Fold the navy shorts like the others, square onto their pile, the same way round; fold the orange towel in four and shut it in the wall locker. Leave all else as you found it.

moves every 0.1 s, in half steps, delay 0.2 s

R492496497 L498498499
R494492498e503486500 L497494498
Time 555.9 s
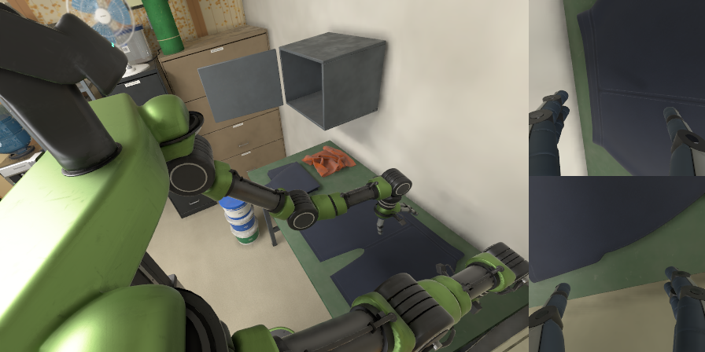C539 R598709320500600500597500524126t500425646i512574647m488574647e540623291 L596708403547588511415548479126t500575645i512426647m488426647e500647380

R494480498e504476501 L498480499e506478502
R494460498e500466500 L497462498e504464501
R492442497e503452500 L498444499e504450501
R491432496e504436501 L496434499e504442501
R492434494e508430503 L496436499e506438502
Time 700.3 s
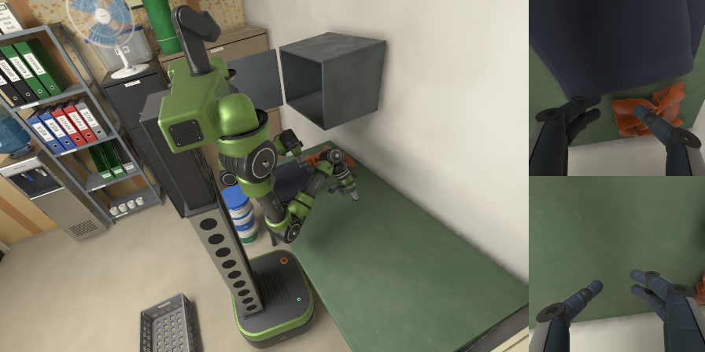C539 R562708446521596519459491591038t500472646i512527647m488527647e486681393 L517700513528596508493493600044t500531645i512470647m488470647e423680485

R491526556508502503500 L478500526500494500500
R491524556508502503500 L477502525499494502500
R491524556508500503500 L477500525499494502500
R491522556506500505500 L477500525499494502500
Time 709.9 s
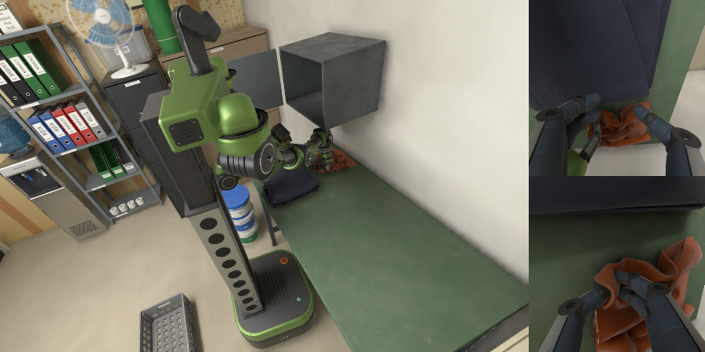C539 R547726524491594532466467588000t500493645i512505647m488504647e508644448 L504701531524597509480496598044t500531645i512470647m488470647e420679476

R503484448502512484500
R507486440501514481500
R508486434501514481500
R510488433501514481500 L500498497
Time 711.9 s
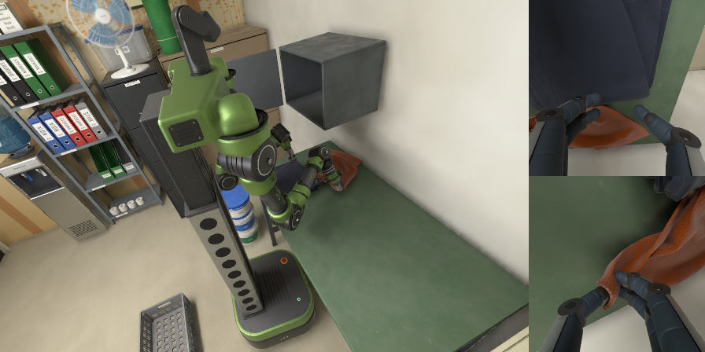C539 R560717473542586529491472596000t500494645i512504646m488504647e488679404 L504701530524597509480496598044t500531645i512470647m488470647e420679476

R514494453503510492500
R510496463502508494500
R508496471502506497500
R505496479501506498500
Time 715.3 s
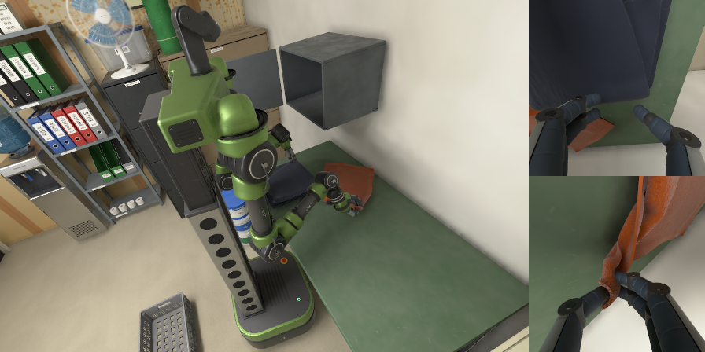C539 R569714433567568530516447583000t500494645i512504646m488504647e470683377 L504701530524597509480496598044t500531645i512470647m488470647e420679476

R491498441512512494500
R490498443512512494500
R489498445512510494500
R488500449511510495500
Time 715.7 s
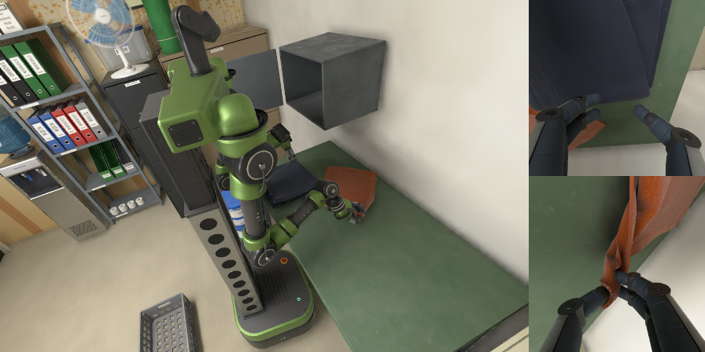C539 R568714423572563530520440578000t500494645i512504646m488504647e462682372 L504701530524597509480496598044t500531645i512470647m488470647e420679476

R486500455511508495500
R488500462508508496500
R491498471
R494498478504504498500t500525485
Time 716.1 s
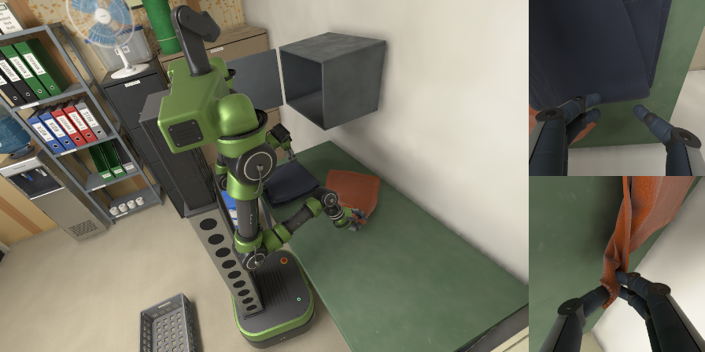C539 R566714414575559530522435573000t500494645i512504646m488504647e454680369 L504701530524597509480496598044t500531645i512470647m488470647e420679476

R495500486
hold
hold
hold
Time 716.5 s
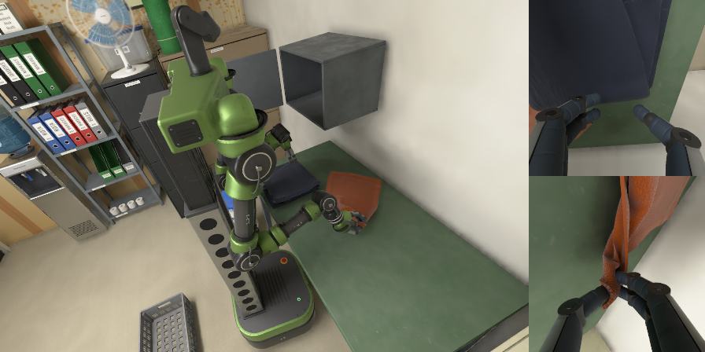C539 R565714411576557530523433571000t500494645i512504646m488504647e450679368 L504701530524597509480496598044t500531645i512470647m488470647e420679476

hold
B499493501
B498482504
B497469508
R501500488 B497457510
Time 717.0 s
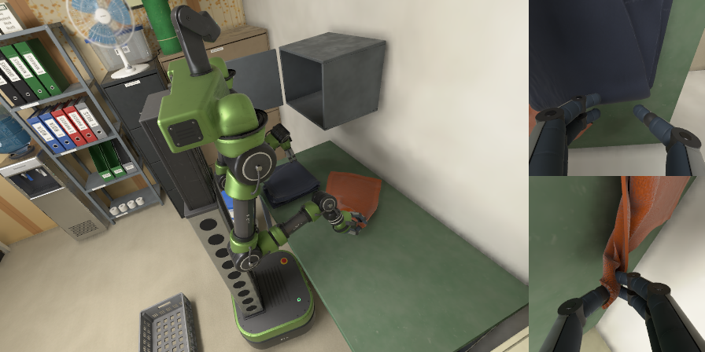C539 R565714410576557530522433571000t500494645i512504646m488504647e450679367 L504701530524597509480496598044t500531645i512470647m488470647e420679475

B496447512
B495440513
B495436515
B495434515
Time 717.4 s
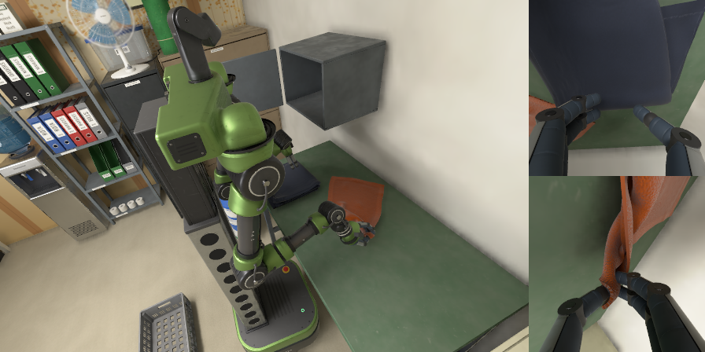C539 R570714392575557533520433572000t500494645i512504646m488504647e456679345 L504701509524597510476496597044t500531645i512470647m488470647e422679452

B495436515
B495440514
B495446513
B496455510
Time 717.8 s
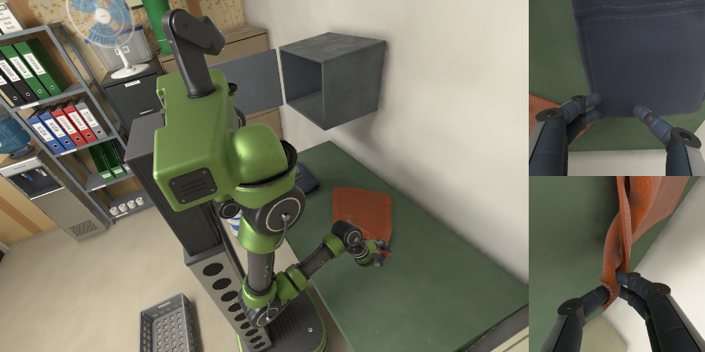C539 R576714373574557536517433572000t500494645i512504646m488504647e463679325 L506701488523597511472496596044t500531645i512470647m488470647e426679431

B497466508
B498478505
hold
hold
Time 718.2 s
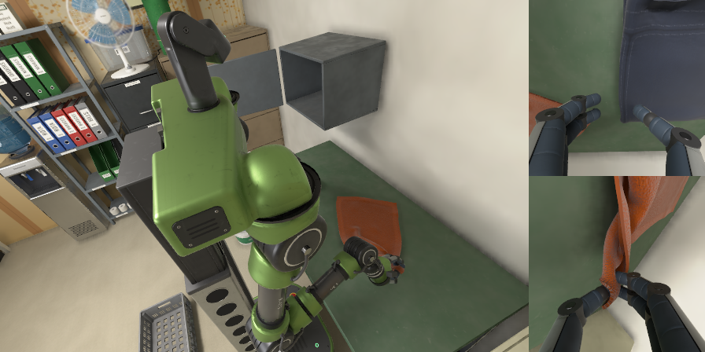C539 R581714359573557538515433572000t500494645i512504646m488504647e470679307 L507701471523597512470495595044t500531645i512470647m488470647e429679411

hold
B500499500
hold
hold
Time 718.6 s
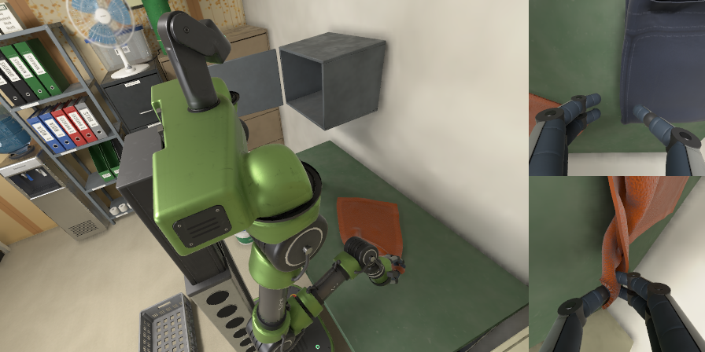C539 R581714360573557538515433573000t500494645i512504646m488504647e471679305 L507701472523597512469496595044t500531645i512470647m488470647e430679409

hold
hold
hold
R497498500 L502502501
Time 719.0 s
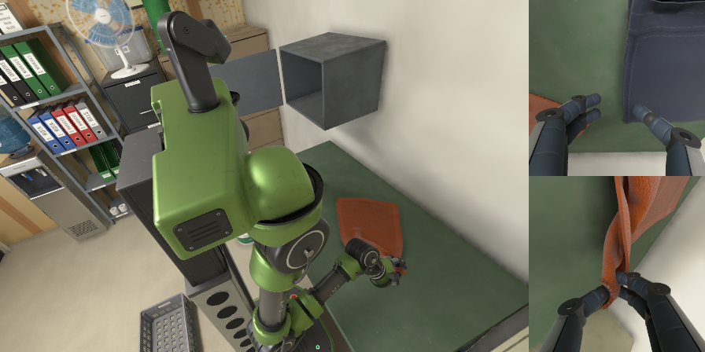C539 R581714358573557538515433573000t500494645i512504646m488504647e471679304 L508701471523597512469496595044t500531645i512470647m488470647e430679408

R497498498 L507502498
R494498495502502501500 L516504492500500497500
R492498494504504501500 L524506488501498496500
R488496493504506501500 L535508486501498496500
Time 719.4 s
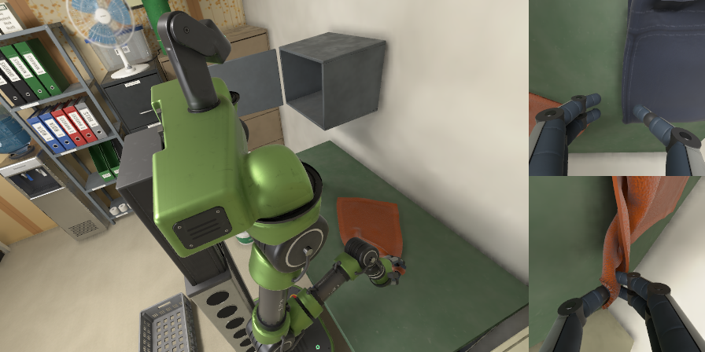C539 R581714359573557538515433573000t500494645i512504646m488504647e471679304 L508701471523597512469496595044t500531645i512470647m488470647e430679409

R484494491506506502500 L543512485499498494500
R481494489506506502500 L556514481500498493500
R479494485508508503500 L565516476499498492500
R476492482509510501500 L576518471499498492500
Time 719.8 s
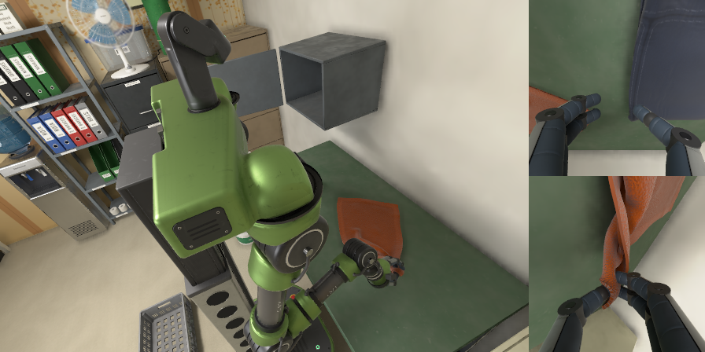C539 R579713357573557537518431570000t500494645i512504646m488504647e469678303 L516703468526596512468497595044t500531645i512470647m488470647e433680412

R473490483509510501500 L581520467499496492500
R471492482510510503500 L585520465499496492500
R473490483510510503500 L586520464499496494500
R471492482510512503500 L586518464498496496500
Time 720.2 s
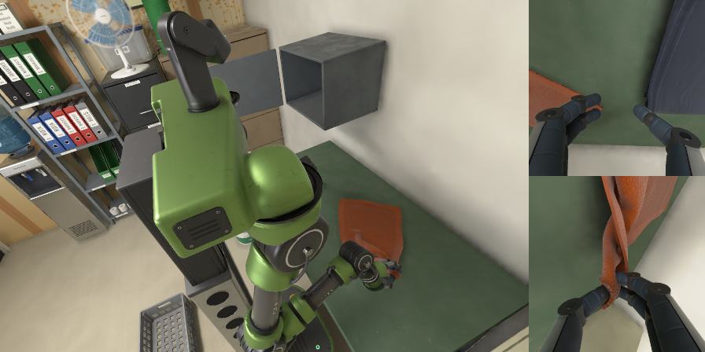C539 R574712354575556536523428565000t500494645i512504646m488504647e464676300 L529707463530594513466498594044t500531645i512470647m488470647e440682417

R473490483510512503500 L587518462497496498500
R471492482510510503500 L586518461497494498500
R473492483510510503500 L586516461498494499500
R471492482510510503500 L586516461497494500500
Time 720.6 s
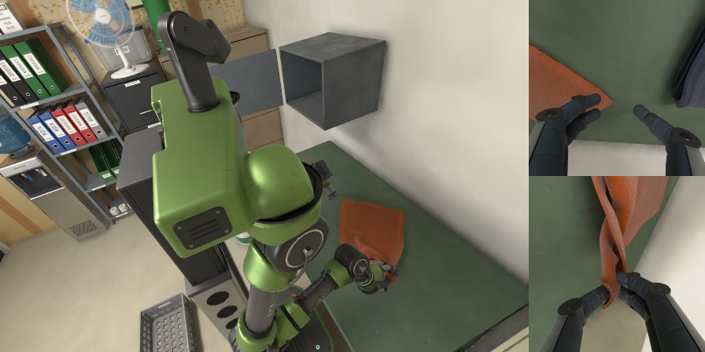C539 R571711352576555534528425560000t500494645i512504646m488504647e461675298 L542710458531594512464500593044t500531645i512470647m488470647e448683420

R473492483510510503500 L584516460497494500500
R473490483509510501500 L585514458496494502500
R473492483509510501500 L584514457496494502500
R473492483509510501500 L580512459495494504500
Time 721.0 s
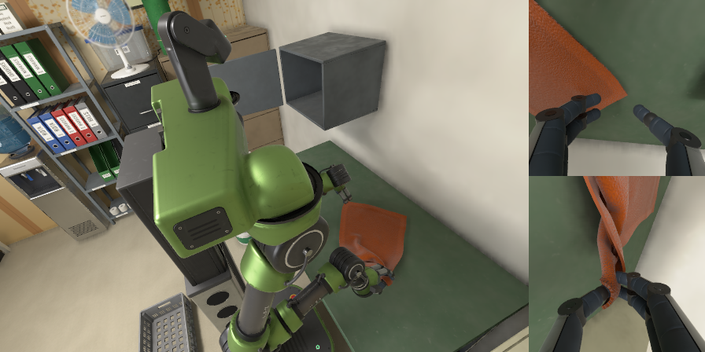C539 R566709349577555533532422553000t500494645i512504646m488504647e456672296 L557713451531594513460501592044t500531645i512470647m488470647e462682422

R476492485509508501500 L573512462495494504500
R478494486509508501500 L565508466495494504500
R481494489507506500500 L556506471
R484494491506506502500i500481490 L545504476496496502500
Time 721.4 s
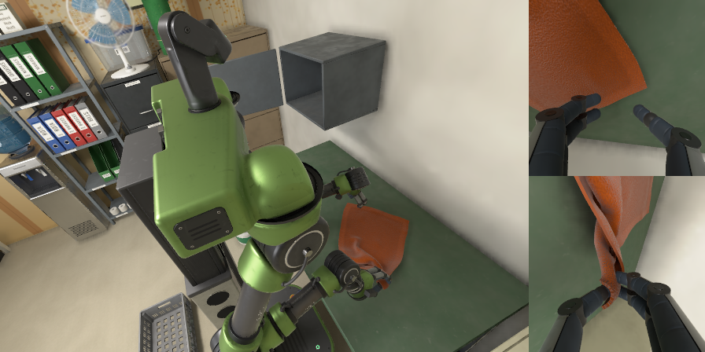C539 R562708346578554531536419547000t500494645i512504646m488504647e450668293 L572716444528595511456502590044t500531645i512470647m488470647e480679421

R486496492504504501500 L534504480
R491496496 L522502487499498502500
R492498497 L514502491499500502500
hold
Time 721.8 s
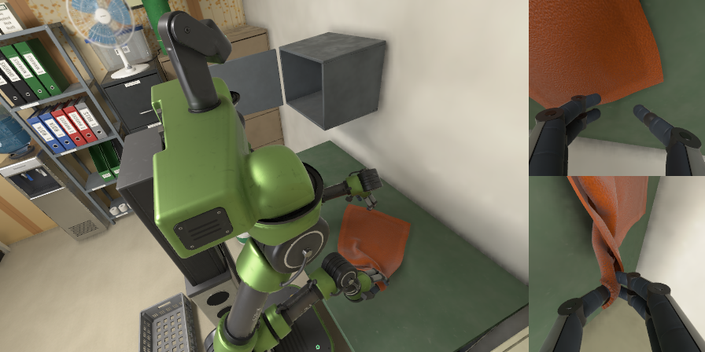C539 R560707344579553531538418544000t500494645i512504646m488504647e448667293 L579716440526596510455503589044t500531645i512470647m488470647e486677421

hold
hold
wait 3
L496498502
hold
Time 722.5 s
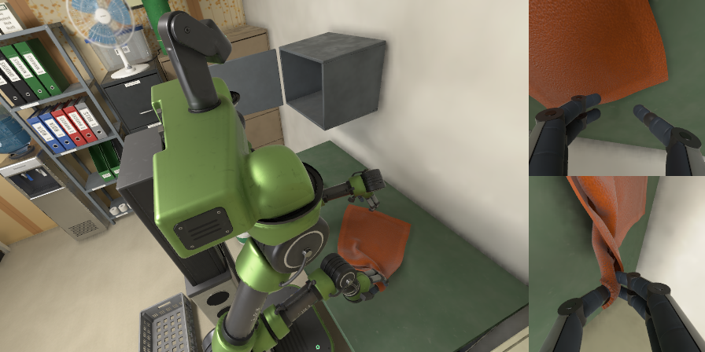C539 R559707344579553531538418543000t500494645i512504646m488504647e447666292 L580717439526596510455503589044t500531645i512470647m488470647e488676420

hold
hold
L499500502
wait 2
R496498499 L498498499
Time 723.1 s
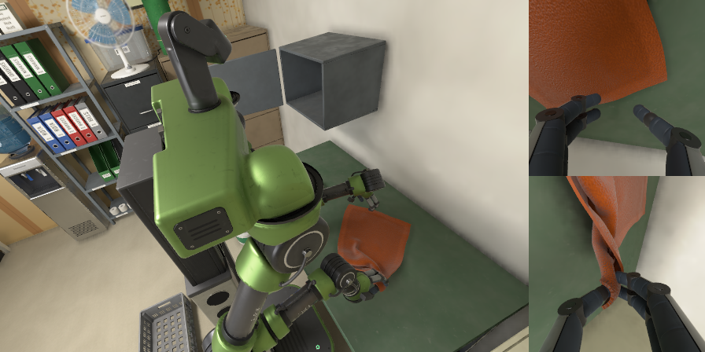C539 R559707344579553531538418543000t500494645i512504646m488504647e447666292 L580717440526596510455503589044t500531645i512470647m488470647e488676420

R494500498 L499498494500498500500
R492500497499500502500 L501500488
R488500496498500503500 L505500484499498502500
R485500494496500505500 L507502478499498502500
R482502494496500505500 L510502473499496502500
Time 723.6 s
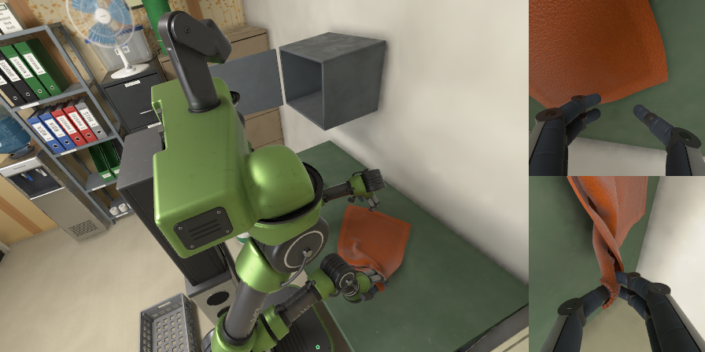C539 R559707344579553531538418543000t500494645i512504646m488504647e447666292 L580717439526596510454503589044t500531645i512470647m488470647e489676420

R479504492497498508500 L512504464498496503500
R474504491496498509500 L514502461498494503500
R471504489493498510500 L515504456496494502500
R471506489493498510500 L516504455496494502500
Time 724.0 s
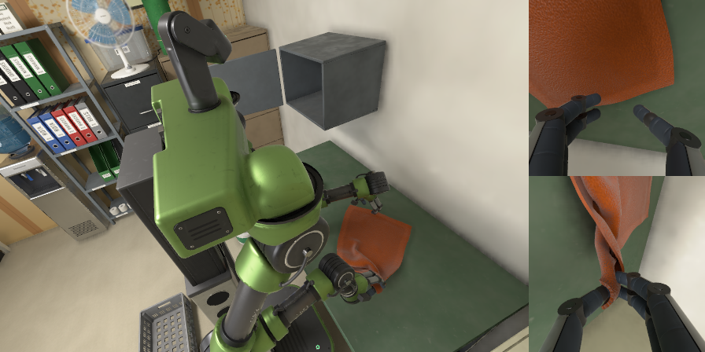C539 R556708343577557530541421545000t500494645i512504646m488504647e445665291 L582718434524597510452503588044t500531645i512470647m488470647e492674418

R471506489493498510500 L515506452496494502500
R471506489493498510500 L517504453498496503500
R471504489493498510500 L516504455498494503500
R471504489493498510500 L517504453498494503500
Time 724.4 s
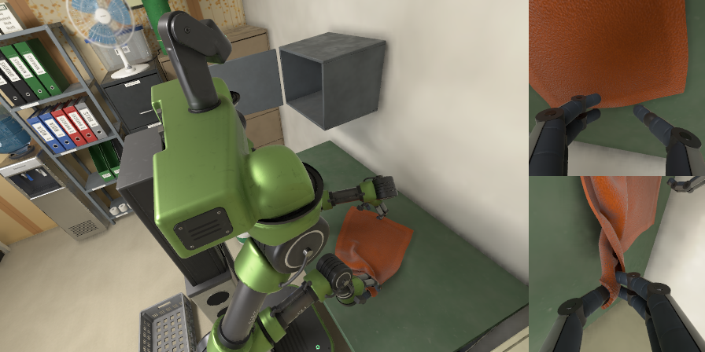C539 R551709341573562528545425549000t500494645i512504646m488504647e445664289 L585719426522597509449504586044t500531645i512470647m488470647e497672416

R471504489494498508500 L517504453498494503500
R471506489494498508500 L517504453496496505500
R471506489496498509500 L516504455496496505500
R473506490495498511500 L516504457496494502500
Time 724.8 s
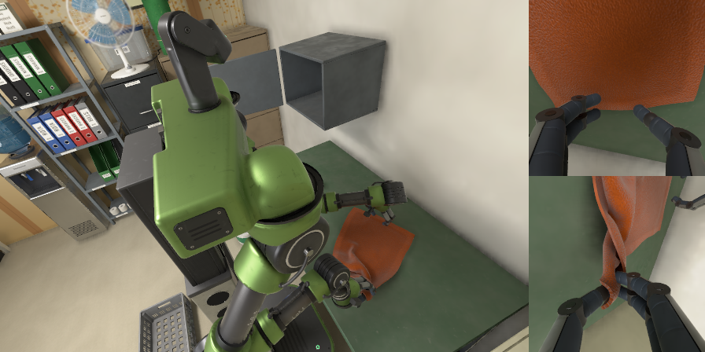C539 R547710339569567527548430552000t500494645i512504646m488504647e443662287 L588720418520598508446504584044t500531645i512470647m488470647e502668412

R474504491494498508500 L514506461
R476504492494498508500 L513504465497496500500
R480502493495498506500 L511504471
R485502494 L508502476499498502500
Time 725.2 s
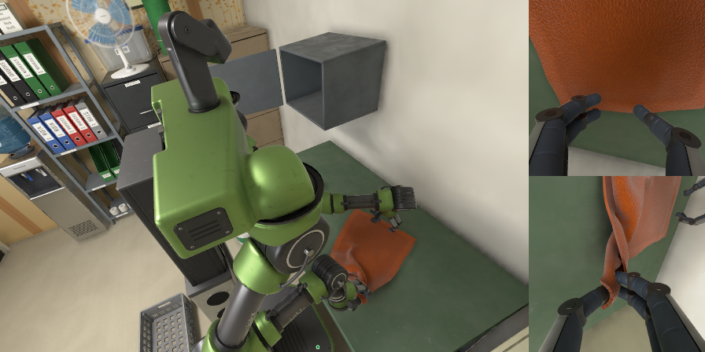C539 R543712337565571526551434555000t500494645i512504646m488504647e443661286 L591720411518598507444504583044t500531645i512470647m488470647e506665410

R490500497498500503500 L503502485499498502500
R491500499 L503500490
R494500501499500502500
hold
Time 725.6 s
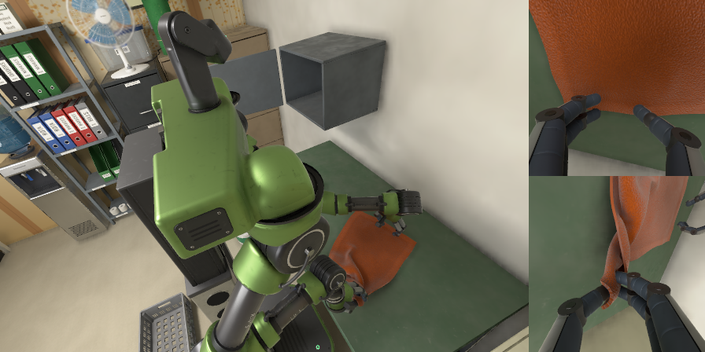C539 R540712336563574525552436557000t500494645i512504646m488504647e442660285 L593721407517598507443504582044t500531645i512470647m488470647e509663408

hold
R497498500
hold
hold
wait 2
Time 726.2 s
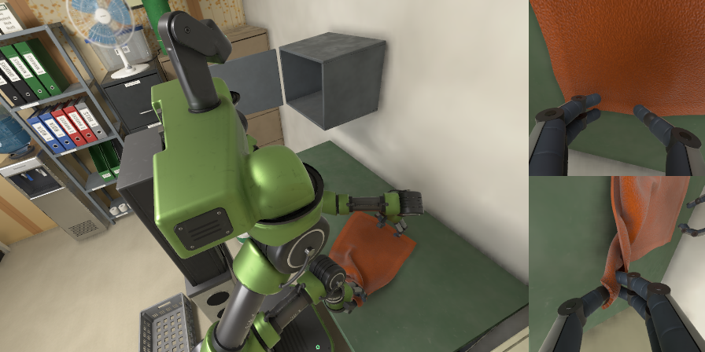C539 R540712336562574524553437557000t500494645i512504646m488504647e442660285 L593721406517598507442504582044t500531645i512470647m488470647e510662408

R498500503
hold
hold
R497498500
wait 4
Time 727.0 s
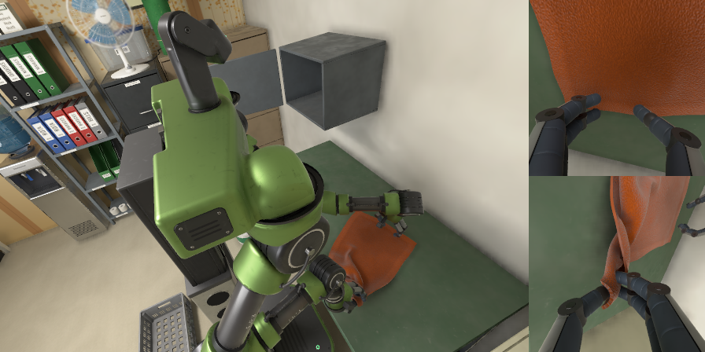C539 R540712336562574524553437557000t500494645i512504646m488504647e443660284 L593721406517598507442504582044t500531645i512470647m488470647e510662408

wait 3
B500500499
R499498504500498500500 B500500497
R500498510 B500500494
R502498514500496500500 B500500490
R503500520500494500500 B500500486
R503500522500492500500 B500500484
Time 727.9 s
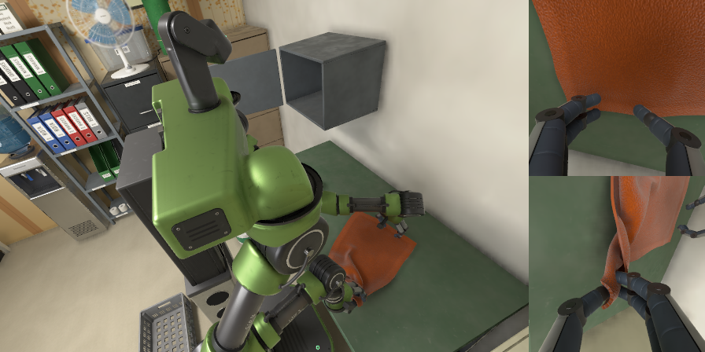C539 R540712336562574524553437557000t500494645i512504646m488504647e442661284 L594721405517598506443504582044t500531645i512470647m488470647e510662407

R506500526500490500500 B500500482
R506498529500490500500 B500500480
R509498531500490500500 B500500478
R508498533500490500500 B500500477
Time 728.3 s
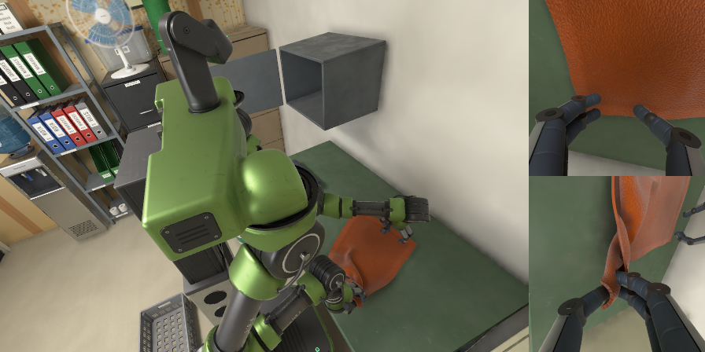C539 R539712335562574524553437557000t500494645i512504646m488504647e443663283 L595721398517598506447504585044t500531645i512470647m488470647e512662405

R508498533500488500500 B500500477
R508498533500488500500 B500500478
R506500532500490500500 B500500479
R508500530500490500500 B500500480
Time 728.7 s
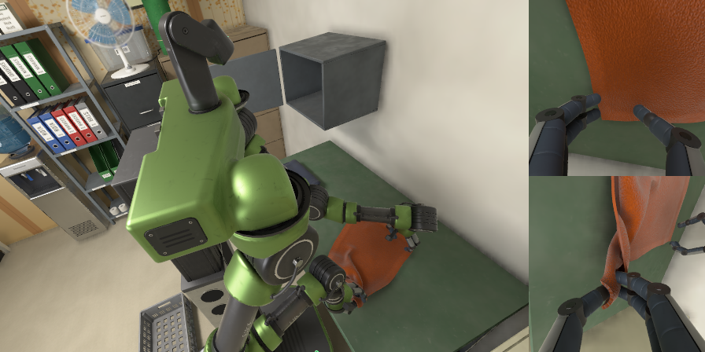C539 R539712335562575524553437557000t500494645i512504646m488504647e443666284 L598721387517598504454504589044t500531645i512470647m488470647e515662400

R504498528500490500500 B500500481
R504498525500492500500 B500500484
R503498522500494500500 B500500487
R503500517500496500500 B500500490
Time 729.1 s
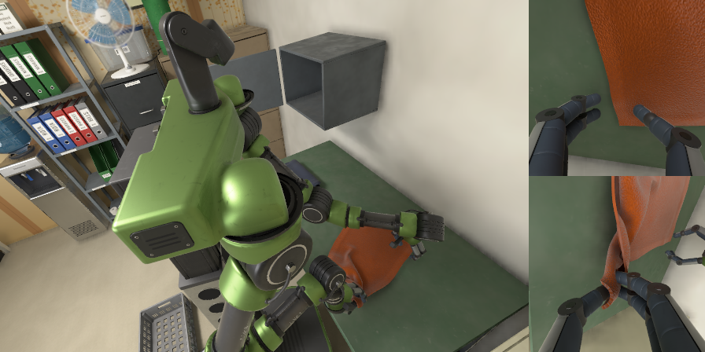C539 R539712335562575524553437557000t500494645i512504646m488504647e443669284 L599721379517598503459504591044t500531645i512470647m488470647e517662396

R502498511500496500500 B500500493
hold
R499498504
hold
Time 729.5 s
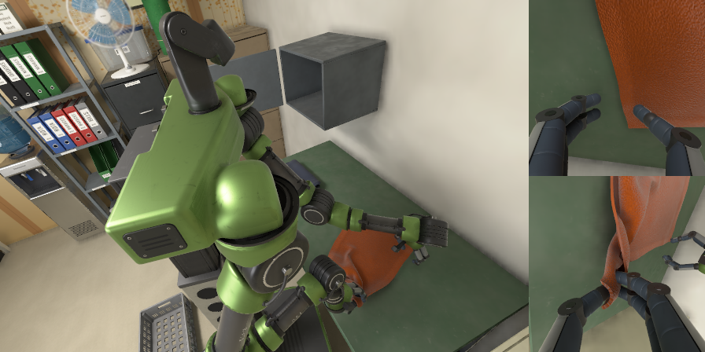C539 R539712335562575524553437557000t500494645i512504646m488504647e443669284 L599721376518598503461504592044t500531645i512470647m488470647e518662395

hold
hold
L505500511500496500500
L511500523500490503500
L520504537500484503500
